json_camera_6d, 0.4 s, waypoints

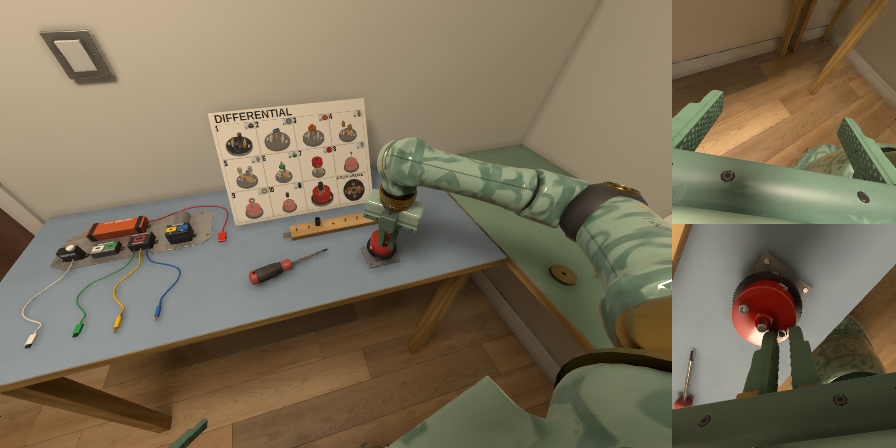R 117 40 584, 0 70 71, 90 32 -31, 12. L -211 413 471, 45 -15 88, 88 27 -40, 110. Base. Camera 1323, 0 -71 -71
{"right": {"position": [0.117, 0.040, 0.584], "rotation": [0.443, -0.637, 0.630, 0.896, 0.318, -0.309], "gripper": 0.012}, "left": {"position": [-0.211, 0.413, 0.471], "rotation": [0.181, -0.949, -0.257, 0.876, 0.275, -0.397], "gripper": 0.110}, "base": [0.000, 0.000, 0.000]}

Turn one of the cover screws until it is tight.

{"right": {"position": [0.122, 0.041, 0.583], "rotation": [-0.455, -0.639, 0.621, 0.890, -0.319, 0.324], "gripper": 0.012}, "left": {"position": [-0.211, 0.413, 0.471], "rotation": [0.182, -0.949, -0.257, 0.876, 0.275, -0.397], "gripper": 0.110}, "base": [0.000, 0.000, 0.000]}
